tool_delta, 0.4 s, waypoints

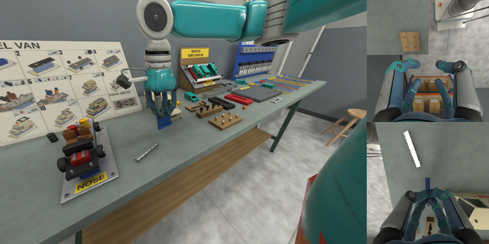R -59 170 319, 0 100 1, 9 -1 100, 1, tips 0 -6 123, 8 0 123, 0 8 122, -6 0 123. L -392 11 -60, -1 100 0, 98 1 -19, 44, tips 0 29 123, 29 0 123, 0 -28 123, -29 0 123. Base. Head -41 32. Camera 251, 0 53 85, 100 0 0

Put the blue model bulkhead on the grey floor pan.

R615439434500500508499t500531472i460500456m500462459r538500455 L500499500500500500501t500500500i500500500m500499501r499500500
